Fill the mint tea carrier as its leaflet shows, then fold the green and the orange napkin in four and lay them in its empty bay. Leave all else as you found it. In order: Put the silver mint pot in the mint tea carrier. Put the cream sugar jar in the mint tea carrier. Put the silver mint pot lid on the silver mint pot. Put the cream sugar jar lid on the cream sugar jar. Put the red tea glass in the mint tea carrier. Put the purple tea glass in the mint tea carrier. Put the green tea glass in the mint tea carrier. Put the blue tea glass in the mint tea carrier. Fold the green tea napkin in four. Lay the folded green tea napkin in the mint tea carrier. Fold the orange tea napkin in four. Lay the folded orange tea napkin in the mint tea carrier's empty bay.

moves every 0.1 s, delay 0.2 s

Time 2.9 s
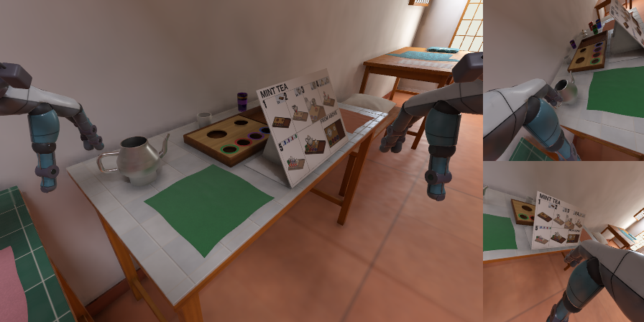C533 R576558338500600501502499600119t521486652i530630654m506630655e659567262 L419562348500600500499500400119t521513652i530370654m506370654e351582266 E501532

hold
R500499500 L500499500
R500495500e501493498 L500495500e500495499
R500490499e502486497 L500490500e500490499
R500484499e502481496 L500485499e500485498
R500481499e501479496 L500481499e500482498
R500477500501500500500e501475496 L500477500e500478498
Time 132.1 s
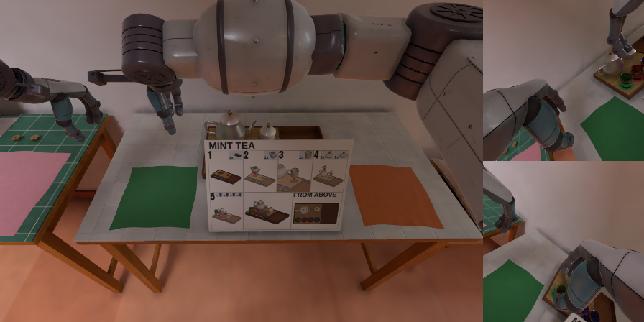C549 R456599372501600500486500599051t521522653i530593655m506594655e576542340 L396605373500600499488499401051t522477653i529406654m506406654e333547249 E500549

hold
hold
hold
hold
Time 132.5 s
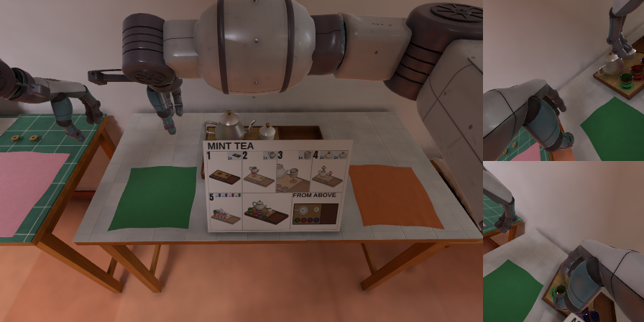C549 R456599372501600500486500599051t521522653i530593655m506594655e576542340 L396605373500600499488499401051t522477653i529406654m506406654e333547249 E500549

hold
hold
R498514498 L501512498
R496530496 L503527496
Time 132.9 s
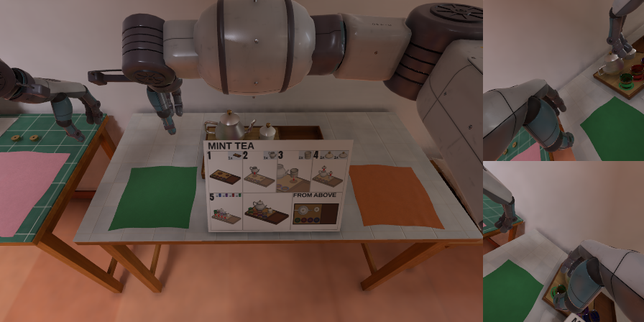C549 R456599372501600500486500599051t521522653i530593655m506594655e576542339 L396605373500600499488499401051t522477653i529406654m506406654e333547249 E500549

R495547495e494525501 L505542495
R494553496e493527500 L506547495
R493556495e492531498 L507551494
R494557494e491532497 L508551493501499500500
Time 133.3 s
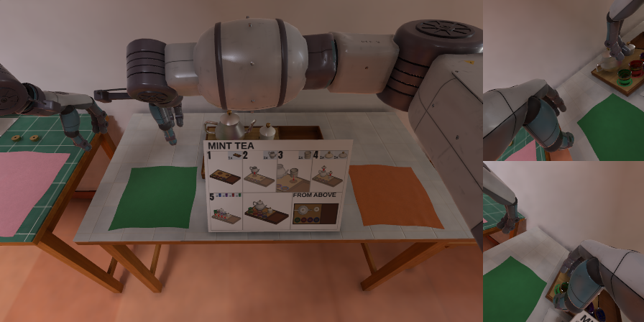C549 R454613370501600500486500599051t521522653i530593655m506594655e573551340 L398618371500600499488499401051t522477653i529406654m506406654e333550249 E500549

R494557493e491532497 L508551493
R494558493e491534496 L507553493
R494557494e491533495 L505553494
R495556496e491532493 L504551496
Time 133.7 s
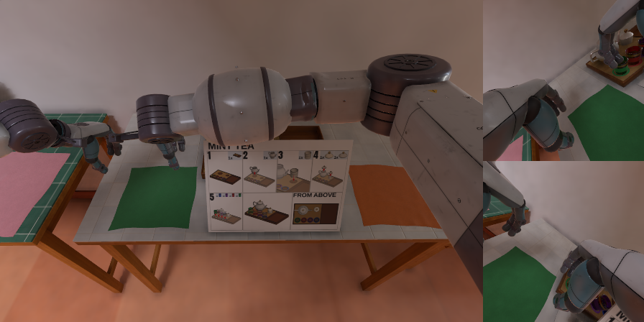C549 R452637368501600500486501599051t521522653i530593655m506594655e569565339 L401640369500600499489499401051t522477653i529406654m506406654e334556252 E500549

R497557496e492532492 L503552496
R498554497e493530492 L502549498
R499543498e494524493 L502538498
R500530499e497517495 L501526499
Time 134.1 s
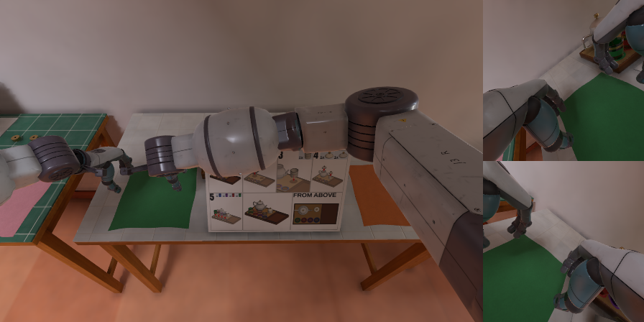C549 R450661366501600499486501599051t521522653i530593655m506594655e565578335 L403662367500600499489499401051t522477653i529406654m506406654e337564256 E500549

R501515500e499508497 L499513500
R501507499
R500501500 L500500500
hold
